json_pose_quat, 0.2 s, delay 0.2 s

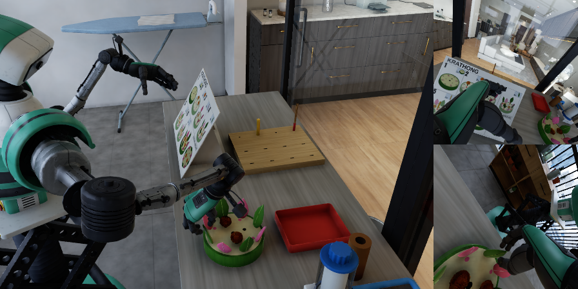R 312 -431 111, 32 19 -93, -89 39 -23, 19, tips 15 30 125, 24 63 126, 7 65 125, -10 42 59, -22 40 53. L 502 8 325, -12 -85 -51, -99 13 2, 96, tips 15 12 123, 21 -106 124, 4 -106 125, -13 -107 122, -28 -104 102. Base. Camera -163 -1032 867, 56 63 -54, 74 -67 -3
{"right": {"position": [0.312, -0.431, 0.111], "rotation": [0.187, -0.552, 0.812, -0.013], "gripper": 0.019, "thumb": [0.015, 0.030, 0.125], "index": [0.024, 0.063, 0.126], "middle": [0.007, 0.065, 0.125], "ring": [-0.010, 0.042, 0.059], "little": [-0.022, 0.040, 0.053]}, "left": {"position": [0.502, 0.008, 0.325], "rotation": [0.375, 0.579, -0.650, 0.320], "gripper": 0.096, "thumb": [0.015, 0.012, 0.123], "index": [0.021, -0.106, 0.124], "middle": [0.004, -0.106, 0.125], "ring": [-0.013, -0.107, 0.122], "little": [-0.028, -0.104, 0.102]}, "base": [0.000, 0.000, 0.000]}

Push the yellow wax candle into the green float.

{"right": {"position": [0.324, -0.441, 0.191], "rotation": [0.181, -0.455, 0.872, -0.022], "gripper": 0.040, "thumb": [0.015, 0.019, 0.124], "index": [0.024, 0.075, 0.125], "middle": [0.007, 0.074, 0.125], "ring": [-0.010, 0.041, 0.063], "little": [-0.021, 0.039, 0.058]}}
